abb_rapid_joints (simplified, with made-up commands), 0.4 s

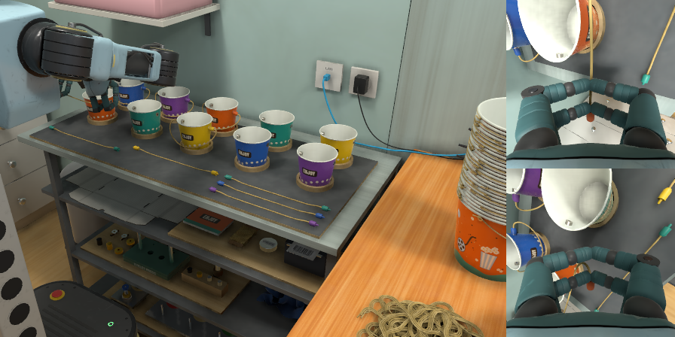R joints 70 7 -91 101 -137 93 70, 433 60 111, 45 -2 -89, -82 -41 -40, 0, tips 19 -4 110, 19 7 111, -19 7 110, -19 -7 110. L joints 89 79 -113 134 -134 60 -109, 428 272 107, 46 0 -89, -89 -5 -45, 0, tips 19 4 110, 19 -7 111, -19 -7 110, -19 7 110. Torso joints 647. Base. Camera -575 -1047 707, 75 44 -50, 51 -86 1
T_ROB_R: MoveAbsJ [69.6,7.3,-91.4,101.3,-137.3,93.0,69.8], v10, fine, tool0;
T_ROB_R: g_MoveTo 0.0;
T_ROB_R: Set_thumb [18.6,-4.1,110.5];
T_ROB_R: Set_index [18.6,6.7,111.3];
T_ROB_R: Set_middle [-18.6,6.8,109.5];
T_ROB_R: Set_ring [-18.6,-6.6,109.6];
T_ROB_L: MoveAbsJ [88.6,78.9,-112.8,133.8,-133.8,60.4,-108.7], v10, fine, tool0;
T_ROB_L: g_MoveTo 0.0;
T_ROB_L: Set_thumb [18.6,4.4,110.2];
T_ROB_L: Set_index [18.6,-6.6,110.7];
T_ROB_L: Set_middle [-18.6,-6.8,109.7];
T_ROB_L: Set_ring [-18.6,7.0,109.6];
Set_torso [646.5];
Set_base [0.0,0.0,0.0];

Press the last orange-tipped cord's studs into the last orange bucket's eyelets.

T_ROB_R: MoveAbsJ [65.3,-0.6,-91.3,84.9,-146.1,89.5,85.1], v200, fine, tool0;
T_ROB_R: Set_thumb [18.6,1.5,106.7];
T_ROB_R: Set_index [18.6,-1.0,105.6];
T_ROB_R: Set_middle [-18.6,1.5,106.2];
T_ROB_R: Set_ring [-18.6,-1.3,106.1];
T_ROB_L: MoveAbsJ [86.1,70.8,-113.1,122.9,-141.3,54.8,-104.4], v150, fine, tool0;
T_ROB_L: Set_thumb [18.6,-0.4,106.6];
T_ROB_L: Set_index [18.6,0.4,105.8];
T_ROB_L: Set_middle [-18.6,-2.0,106.7];
T_ROB_L: Set_ring [-18.6,2.1,106.6];
Set_base [0.0,0.1,0.0];
